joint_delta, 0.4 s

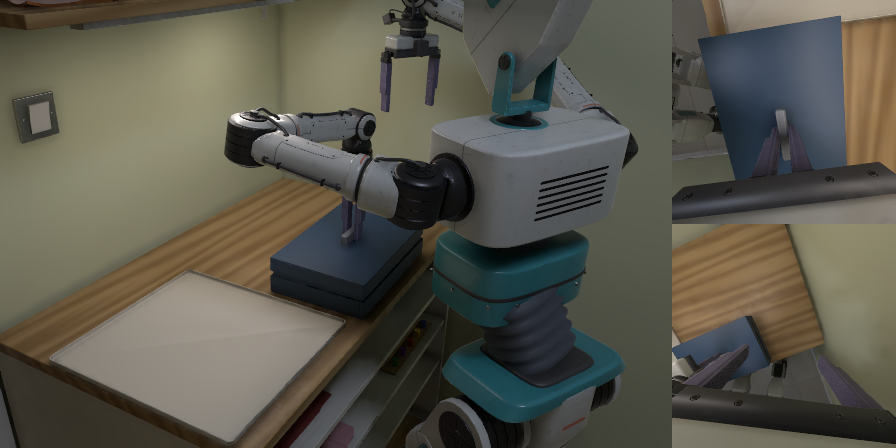R joints 120 13 -94 51 -68 110 -139, 540 -119 1147, 0 0 -100, 0 -100 0, 128. L joints 101 37 -100 115 96 -83 18, 398 127 904, 2 0 -100, 86 52 2, 16. Torso joints 322. Base. Camera -666 833 1523, 77 -48 -42, -52 -85 2

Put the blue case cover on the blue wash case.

R500500500501500500501500 L488498495492498503493492 B500500500
